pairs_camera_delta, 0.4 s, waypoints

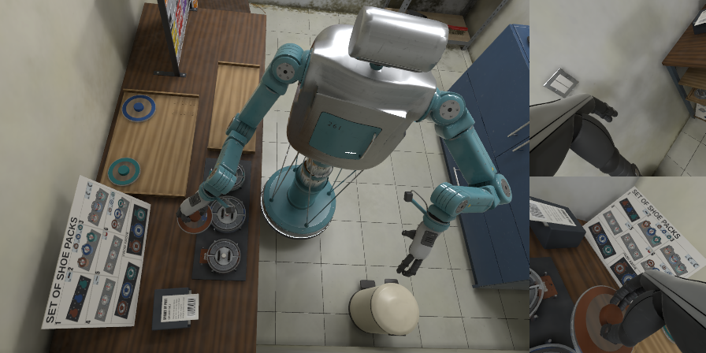R -242 134 1092, -11 42 90, -93 28 -24, 33, tips 15 24 125, 24 71 126, 6 72 125. L 415 225 941, -9 42 90, 27 -86 43, 96, tips 15 12 123, 21 -106 124, 4 -106 125. Base. Camera 1176, 9 -42 -90

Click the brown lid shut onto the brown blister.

R: position x=+73 y=+88 z=-22 rotation rx=+0.5 ry=-2.3 rz=-5.6 grip=-15 thumb thumb_x=+2 thumb_y=+21 thumb_z=-5 index index_x=-2 index_y=-11 index_z=-2 middle middle_x=+0 middle_y=-10 middle_z=-3 | L: position x=+0 y=+0 z=+0 rotation rx=+0.0 ry=-0.1 rz=+0.0 | base forward=+0 left=+0 turn_left=+0.0
